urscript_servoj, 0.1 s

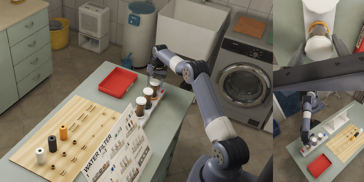R joints 42 70 32 0 78 -150, 544 -442 128, 0 0 -100, 95 30 0, 64. Torso joints 592. Base. Camera 155 884 1198, 27 -72 -64, -90 -43 10
servoj([0.7396, 1.2216, 0.5534, -0.0007, 1.3694, -2.6196])
rq_move(107)
set_torso([0.592])
set_base([0.000, 0.000, 0.0000])

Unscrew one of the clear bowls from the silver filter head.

servoj([0.7394, 1.2163, 0.5637, -0.0007, 1.3568, -2.1491])
